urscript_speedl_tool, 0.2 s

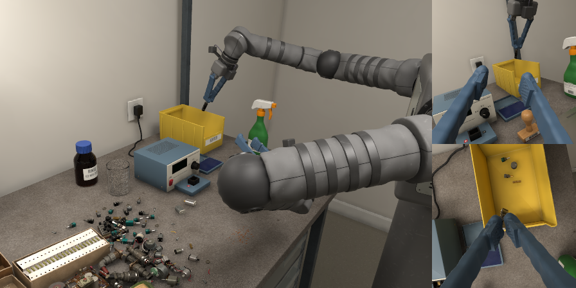R -2 421 1364, -37 91 21, 62 7 78, 2. L 122 437 1000, -43 -15 89, 82 33 46, 45. Camera 642, 2 41 91, 100 -6 0

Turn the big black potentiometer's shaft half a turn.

speedl(in_tool([0.058, 0.044, 0.054, -0.37, 0.02, 0.58]), a=5) # right
rq_move(255) # right
speedl(in_tool([0.000, 0.000, 0.000, 0.00, 0.00, 0.00]), a=5) # left
rq_move(163) # left
